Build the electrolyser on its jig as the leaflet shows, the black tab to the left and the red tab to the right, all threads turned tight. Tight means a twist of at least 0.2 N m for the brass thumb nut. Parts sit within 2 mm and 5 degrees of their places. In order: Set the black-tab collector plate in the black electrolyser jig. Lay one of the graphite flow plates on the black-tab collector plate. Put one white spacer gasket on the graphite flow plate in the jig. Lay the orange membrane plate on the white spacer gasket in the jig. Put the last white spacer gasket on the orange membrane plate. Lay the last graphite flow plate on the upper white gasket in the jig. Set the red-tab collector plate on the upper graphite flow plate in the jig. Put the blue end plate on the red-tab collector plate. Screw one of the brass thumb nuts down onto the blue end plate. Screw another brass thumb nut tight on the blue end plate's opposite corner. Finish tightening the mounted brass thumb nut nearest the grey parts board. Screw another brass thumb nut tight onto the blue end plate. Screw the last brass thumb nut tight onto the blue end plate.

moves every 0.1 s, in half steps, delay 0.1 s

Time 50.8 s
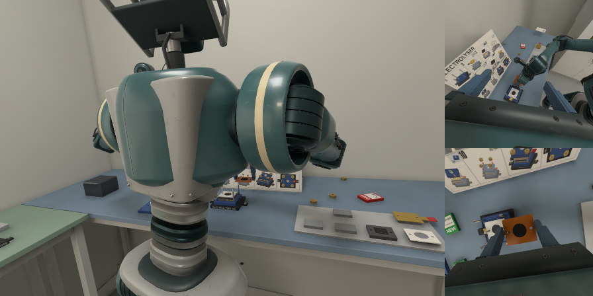C512 R513580466513594531593500464063e567543402 L478503467583556500491512401110e386531469

R423516536
R446526525
R472534511
R491532505
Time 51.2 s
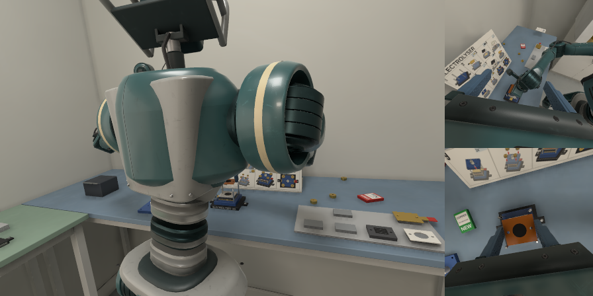C512 R498584472512594531593500464063e552543410 L478503467583556500491512401110e386531469

R500520500
hold
hold
hold
R500506500
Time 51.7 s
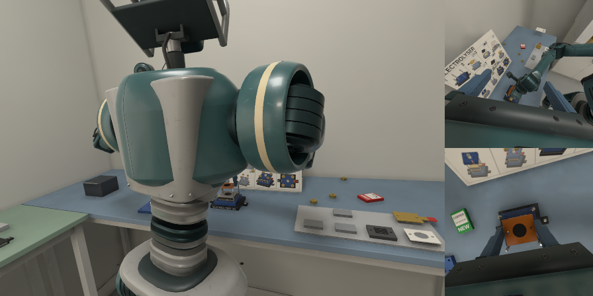C512 R498588472512594532593500464063e551544410 L478503467583556500491512401110e386532469

R502514501
R502518501
R500518500
R500526500
